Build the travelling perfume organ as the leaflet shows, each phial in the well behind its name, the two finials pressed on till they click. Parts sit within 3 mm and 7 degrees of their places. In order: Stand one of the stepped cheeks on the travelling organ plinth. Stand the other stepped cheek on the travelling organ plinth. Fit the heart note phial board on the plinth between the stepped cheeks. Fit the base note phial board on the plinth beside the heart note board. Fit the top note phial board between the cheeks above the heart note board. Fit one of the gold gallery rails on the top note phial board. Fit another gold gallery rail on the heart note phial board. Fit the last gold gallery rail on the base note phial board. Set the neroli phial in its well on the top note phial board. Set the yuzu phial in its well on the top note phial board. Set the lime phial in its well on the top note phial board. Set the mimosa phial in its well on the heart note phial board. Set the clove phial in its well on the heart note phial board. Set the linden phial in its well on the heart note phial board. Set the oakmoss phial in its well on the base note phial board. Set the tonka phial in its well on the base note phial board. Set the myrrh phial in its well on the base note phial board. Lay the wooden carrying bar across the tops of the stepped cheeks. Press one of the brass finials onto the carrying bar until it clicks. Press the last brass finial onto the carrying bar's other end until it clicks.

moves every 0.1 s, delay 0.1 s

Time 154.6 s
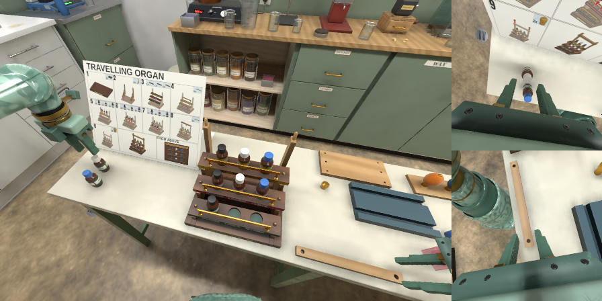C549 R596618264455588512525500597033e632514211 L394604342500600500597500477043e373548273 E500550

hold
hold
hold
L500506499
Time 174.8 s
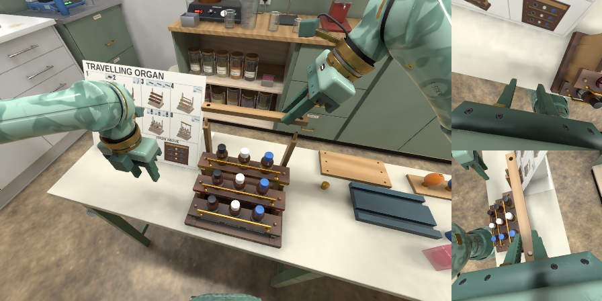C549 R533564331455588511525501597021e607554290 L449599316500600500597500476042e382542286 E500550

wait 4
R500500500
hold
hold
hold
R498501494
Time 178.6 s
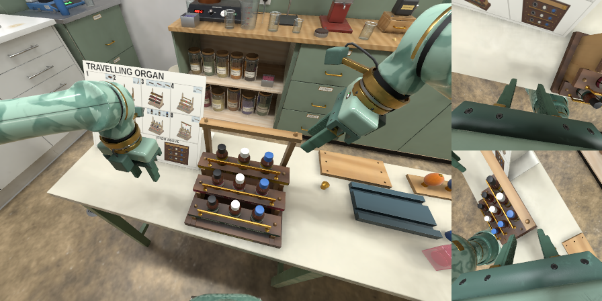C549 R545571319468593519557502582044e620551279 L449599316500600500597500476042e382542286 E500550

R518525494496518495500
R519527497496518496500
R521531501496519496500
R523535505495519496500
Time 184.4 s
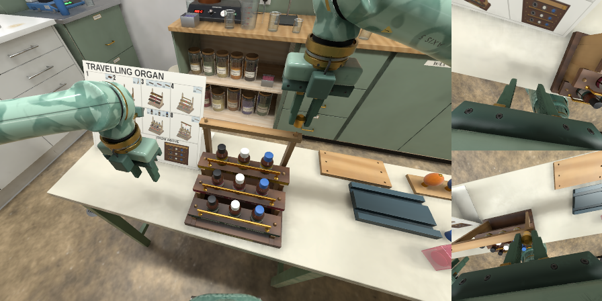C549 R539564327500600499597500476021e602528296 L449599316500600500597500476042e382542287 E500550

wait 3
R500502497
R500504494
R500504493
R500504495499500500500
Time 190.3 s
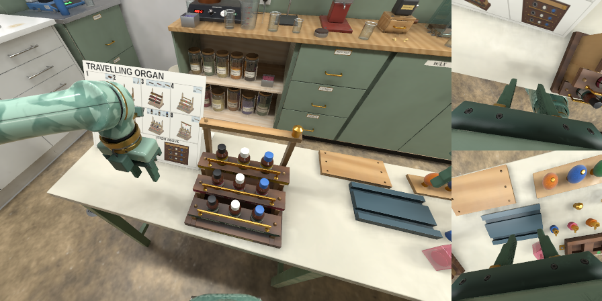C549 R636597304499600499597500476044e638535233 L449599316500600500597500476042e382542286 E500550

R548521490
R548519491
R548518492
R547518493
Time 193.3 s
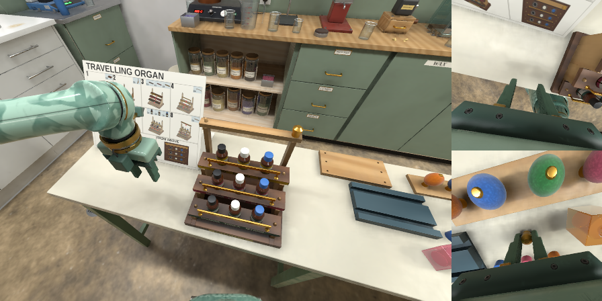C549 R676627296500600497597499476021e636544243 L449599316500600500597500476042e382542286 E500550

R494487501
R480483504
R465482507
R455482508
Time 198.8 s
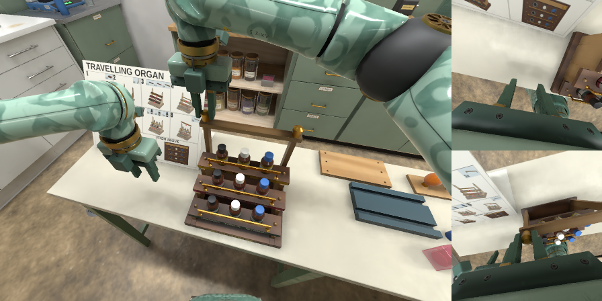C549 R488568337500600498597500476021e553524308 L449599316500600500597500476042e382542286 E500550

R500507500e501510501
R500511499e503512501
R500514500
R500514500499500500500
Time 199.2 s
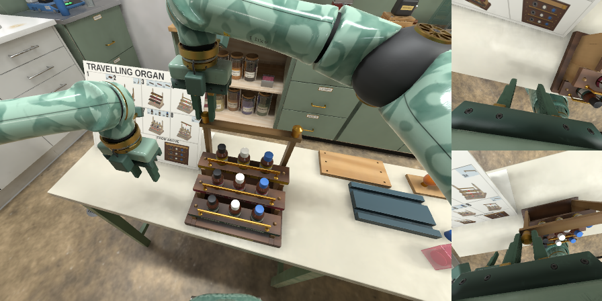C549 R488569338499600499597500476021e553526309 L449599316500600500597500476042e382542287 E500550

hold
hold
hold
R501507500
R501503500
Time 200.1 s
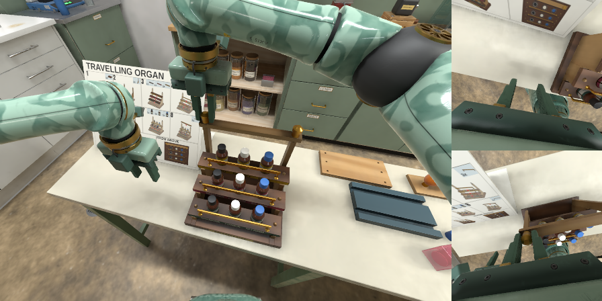C549 R488570337499600498597500476021e553526308 L449599316500600500597500476042e383542286 E500550

hold
hold
R500497499
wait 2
R501499499
R501500499500500500511
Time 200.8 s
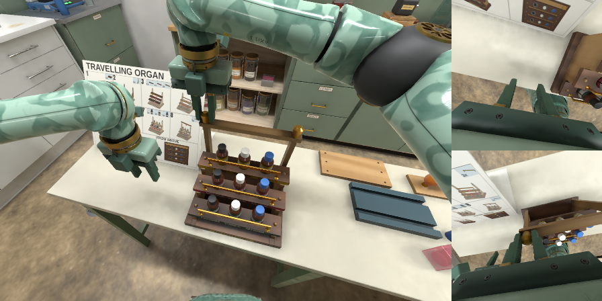C549 R488569337499600499597500476021e554525308 L449599316500600500597500476042e383542286 E500550

hold
R500498499
R500493500
R501486500
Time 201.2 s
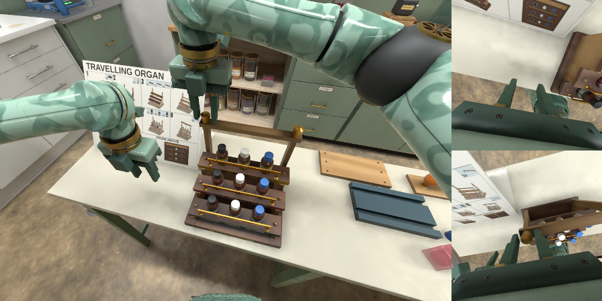C549 R488569337499600499597501476032e554525308 L449599316500600500597500476042e382542286 E500550

R506482499
R514482499500500500512
R529487499
R542493499
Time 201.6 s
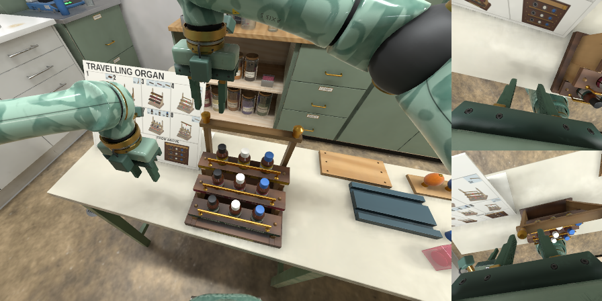C549 R491562337499600499597500476044e556521308 L449599316500600500597500476042e383542287 E500550

R550496499e546501497
R553497498e548503494
R554498498e547503491
R554498498e545502488
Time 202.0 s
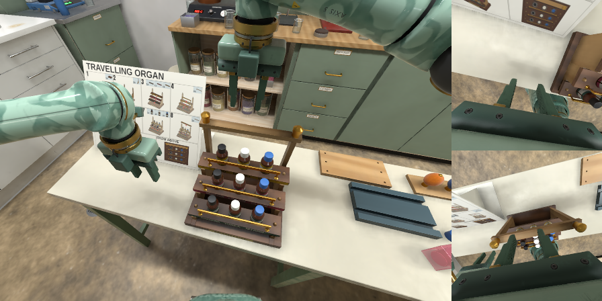C549 R511560337499600499597501476044e575520306 L449599316500600500597500476042e382542286 E500550

R554496499e543501485
R554494500e540500483
R553493501e535501483
R552494501e534503481
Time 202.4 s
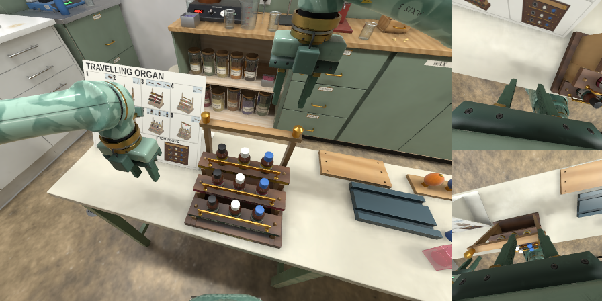C549 R537558336499600499597501476044e594521299 L449599316500600500597500476042e382542286 E500550

R546495501
R539496501
R526497500
R515498500
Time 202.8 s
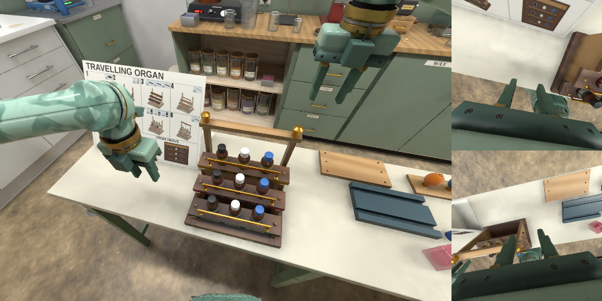C549 R555556337499600498597501476044e606522292 L449599316500600500597500476042e382542286 E500550

R507499500500500499500
R503499500
hold
hold
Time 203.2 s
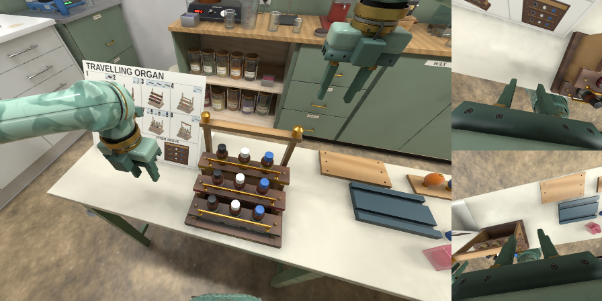C549 R558556337499600498597500476044e609522290 L449599316500600500597500476042e382542286 E500550

hold
hold
hold
hold
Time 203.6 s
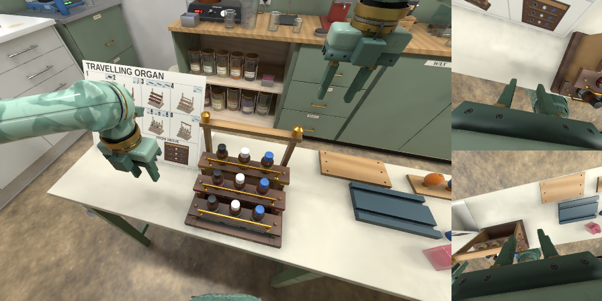C549 R558556337499600498597500476044e609522290 L449599316500600500597500476042e382542286 E500550

hold
hold
hold
hold
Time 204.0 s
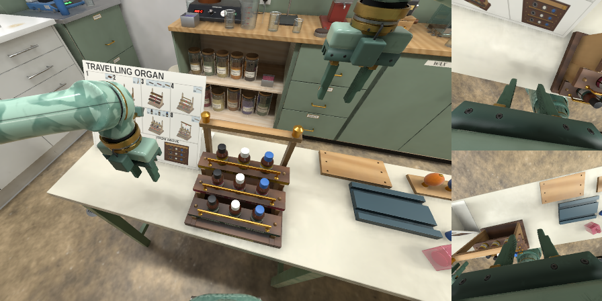C549 R558556337499600498597500476044e609522290 L449599316500600500597500476042e382542286 E500550

done
